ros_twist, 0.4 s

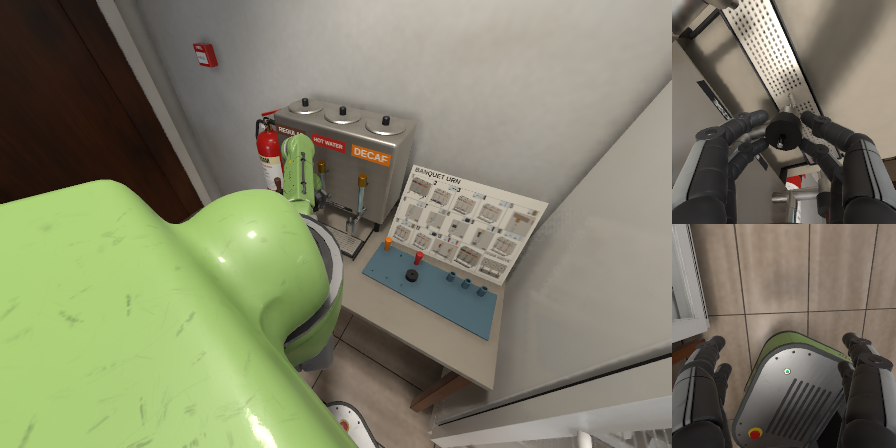R 224 -234 436, -3 -15 -99, -89 -45 9, 126, tips 18 -74 147, 18 74 147, -18 74 147, -18 -74 147. L 353 688 906, 16 8 -98, -99 4 -16, 35, tips 19 26 146, 18 -26 146, -18 -26 146, -18 26 147. Base. Head 58 46. Camera 74 71 1498, 37 59 -72, 85 -53 0

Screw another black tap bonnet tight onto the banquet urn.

right_twist: {linear: {x: 0.000, y: 0.000, z: 0.000}, angular: {x: 0.00, y: 0.00, z: 0.00}}
right_gripper: {position: 0.126}
right_thumb: {thumb_x: 0.000, thumb_y: 0.000, thumb_z: 0.000}
right_index: {index_x: 0.000, index_y: 0.000, index_z: 0.000}
right_middle: {middle_x: 0.000, middle_y: 0.000, middle_z: 0.000}
right_ring: {ring_x: 0.000, ring_y: 0.000, ring_z: 0.000}
left_twist: {linear: {x: 0.000, y: 0.001, z: 0.001}, angular: {x: -0.34, y: -0.15, z: 2.05}}
left_gripper: {position: 0.031}
left_thumb: {thumb_x: 0.001, thumb_y: -0.006, thumb_z: 0.000}
left_index: {index_x: 0.000, index_y: 0.009, index_z: 0.000}
left_middle: {middle_x: 0.000, middle_y: 0.009, middle_z: 0.000}
left_ring: {ring_x: 0.000, ring_y: -0.010, ring_z: 0.000}
cmd_vel: {linear: {x: 0.000, y: 0.000}, angular: {z: 0.000}}
head: {pan: 0.00, tilt: 0.00}
